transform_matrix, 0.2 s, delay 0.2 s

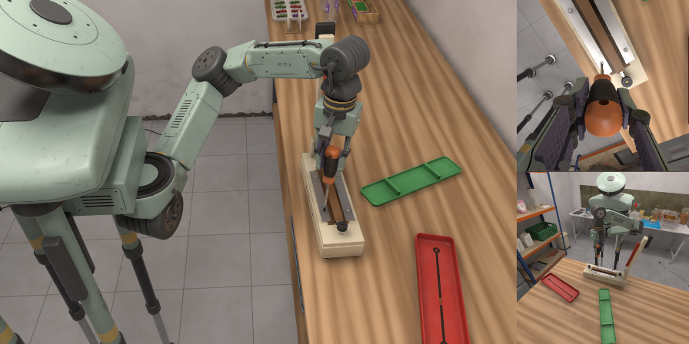R 620 72 237, 0 0 -100, 88 -47 0, 31. Base. Camera 438 -662 889, 2 73 -68, 100 -4 -1
matrix: 0.473 0.881 -0.003 0.620 0.881 -0.473 0.000 0.072 -0.001 -0.003 -1.000 0.237; gripper: 0.031
base: 0.000 0.000 0.000

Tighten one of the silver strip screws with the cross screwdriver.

matrix: 0.988 0.153 0.000 0.618 0.153 -0.988 0.001 0.072 0.000 -0.001 -1.000 0.235; gripper: 0.022
